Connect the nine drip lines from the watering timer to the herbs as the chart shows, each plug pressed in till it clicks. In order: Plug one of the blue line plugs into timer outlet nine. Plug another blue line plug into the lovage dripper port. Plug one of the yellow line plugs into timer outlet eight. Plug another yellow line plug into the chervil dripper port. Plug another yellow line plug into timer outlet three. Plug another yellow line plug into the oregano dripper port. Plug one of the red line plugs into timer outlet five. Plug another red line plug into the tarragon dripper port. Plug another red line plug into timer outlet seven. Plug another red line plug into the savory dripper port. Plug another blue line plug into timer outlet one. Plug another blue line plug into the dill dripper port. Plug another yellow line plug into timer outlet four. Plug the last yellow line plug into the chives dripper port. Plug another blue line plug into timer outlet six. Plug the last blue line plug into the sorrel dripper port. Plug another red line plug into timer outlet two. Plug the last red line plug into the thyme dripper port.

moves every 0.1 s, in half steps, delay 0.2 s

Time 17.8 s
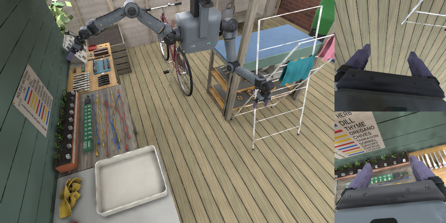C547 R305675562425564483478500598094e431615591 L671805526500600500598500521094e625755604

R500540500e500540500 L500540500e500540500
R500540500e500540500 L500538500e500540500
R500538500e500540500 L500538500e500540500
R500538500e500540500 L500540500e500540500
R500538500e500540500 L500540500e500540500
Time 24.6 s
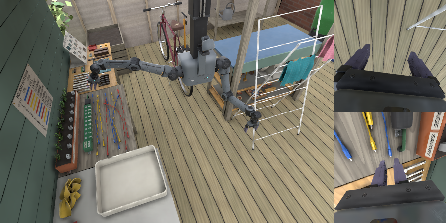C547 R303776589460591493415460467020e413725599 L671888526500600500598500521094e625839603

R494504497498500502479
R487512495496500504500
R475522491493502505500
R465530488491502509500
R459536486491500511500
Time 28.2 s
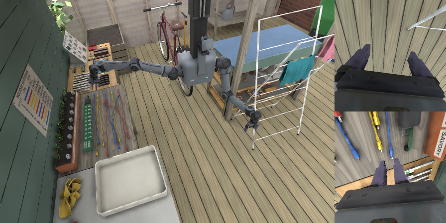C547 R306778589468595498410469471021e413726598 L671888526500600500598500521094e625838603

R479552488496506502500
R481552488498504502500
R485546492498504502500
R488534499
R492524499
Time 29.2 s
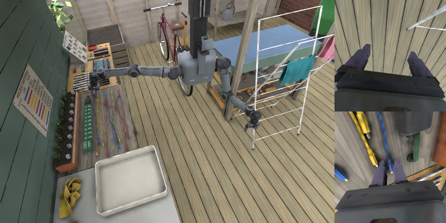C547 R300793586467594497409467476021e408740597 L671888526500600500598500521094e625838603

hold
hold
hold
hold
hold
R498506500502500500500
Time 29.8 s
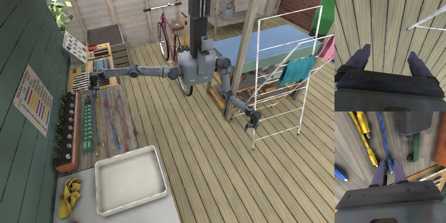C547 R300794586467594496408468476013e408741597 L671888526500600500598500521094e625838603

hold
hold
R502496500
R506486501
R510468497496506504500
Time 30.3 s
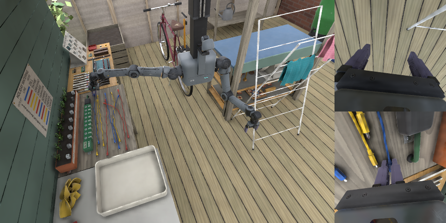C547 R300794586467594497409468476011e408741597 L671888526500600500598500521094e625839603

R513456489491512509500
R513456475482524518500
R510462463473538527500
R511468453466548535500
R509474449464552540500e561418456
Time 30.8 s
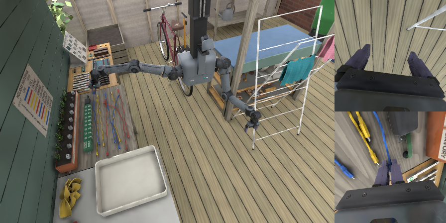C547 R303784583457590493410456493011e417719592 L671888526500600500598500521094e625838603

R509476449460552540500e554438467
R509474451456550538500e543456478
R507472450448542535500
R507472449440530532500
R510472447435520529500
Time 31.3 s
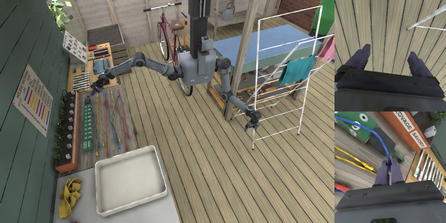C547 R306777569424565491441438553011e429703585 L671888526500600500598500521094e625839603

R512472447429514527500
R510472447427510526500
R504476446429508527500
R487488448441506526500
R467500450455504523500
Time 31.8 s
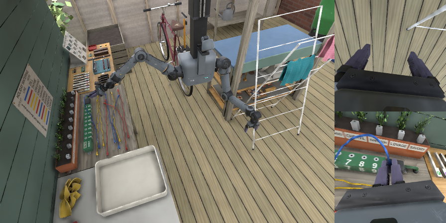C547 R308769554409531473466476591011e427702598 L671888526500600500598500521094e625839603

R450518458472502517500
R445534466487500511500
R456538479497500506500
R473536489
R486526497
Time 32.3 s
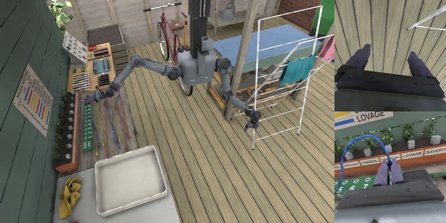C547 R297774542405507470470501595011e416720594 L671888525500600500598500521094e625839603

R494516499
R498508500
hold
hold
hold
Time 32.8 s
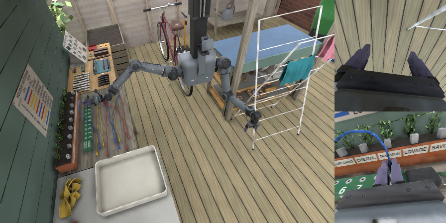C547 R295778542405507470470500595011e414724593 L671888526500600500598500521094e625839603

hold
hold
hold
hold
hold
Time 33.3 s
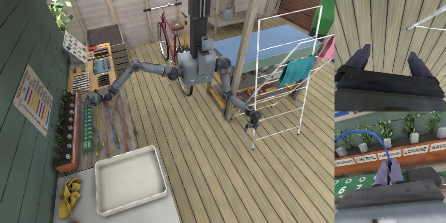C547 R295778542405507470470500595011e414724593 L671888526500600500598500521094e625839603

hold
hold
hold
hold
hold
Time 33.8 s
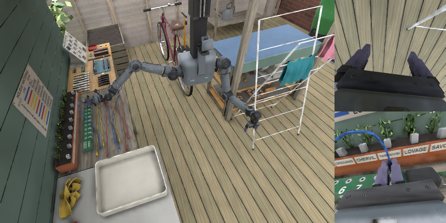C547 R295778542405507470470500595011e414724593 L671888526500600500598500521094e625839603

R502504500
R502508498
R502510498
R502508500
R502512500
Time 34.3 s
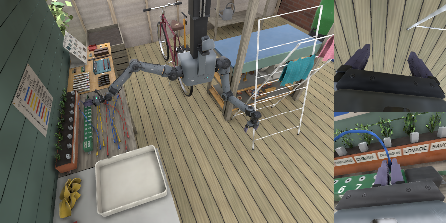C547 R295779541405507470470500595011e414724593 L671888526500600500598500521094e625839603

R502520500
R502526500
R504532500
R504532500
R504534500
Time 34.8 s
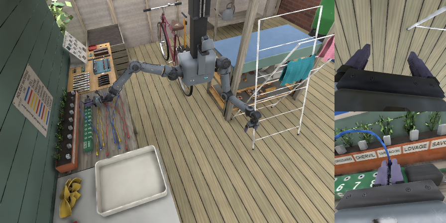C547 R295781542405504470470500595011e413726592 L671888525500600500598500521094e625839603

hold
R504526500
hold
hold
hold
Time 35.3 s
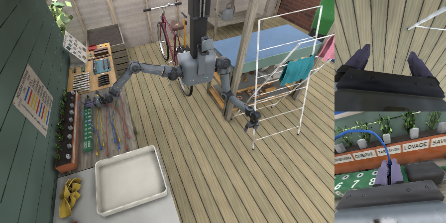C547 R295782542405504470470500595011e413726592 L670888525500600500598500521094e625839603

hold
hold
hold
hold
hold
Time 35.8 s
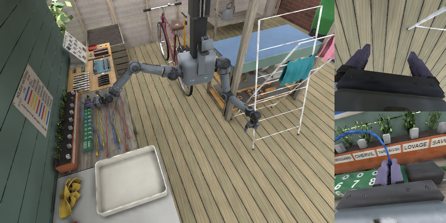C547 R295782542405504470470500595011e413726592 L671888525500600500598500521094e625839603

hold
hold
hold
R502514500500500496500
R500504500500500500510
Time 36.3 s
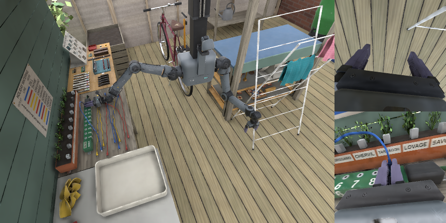C547 R295782542405504470470500595011e413726592 L671888525500600500598500521094e625839603

R500502500
hold
hold
hold
hold
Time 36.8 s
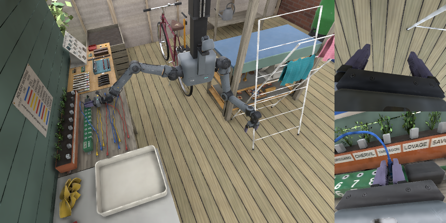C547 R295782542405504470470500595021e413727592 L671888526500600500598500521094e625839603

R502498500
R508496503
R517490506
R533474512
R547454515
R551426515
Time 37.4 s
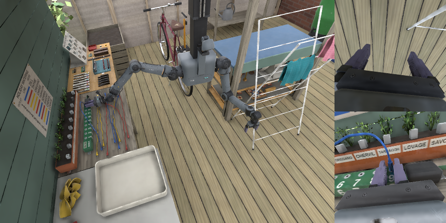C547 R299780542405504470470500595021e415722594 L671888526500600500598500521094e625839603

R547406511498500496500
R538408504496500485500
R531426495491498471500
R528454487483498454500e538458540
R530480481478498437500
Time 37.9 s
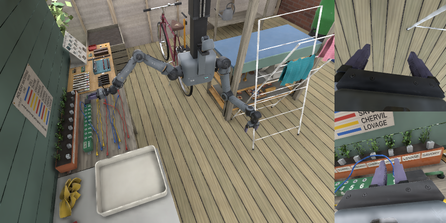C547 R311759545405510470470505595021e427702604 L671888526500600500598500521094e625839603

R535496478475498429500
R535500478474500427500
R534500480475510429500
R532500481479522433500
R530502483482536440500
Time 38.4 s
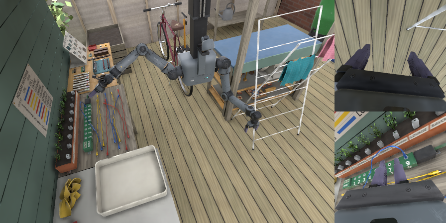C547 R321755540429560462489543589021e430700611 L671888526500600500598500521094e625839603

R528502487488548446500
R527502489492556447500
R525502491492560447500
R525500491493560449500
R525500489493558451500e491558380
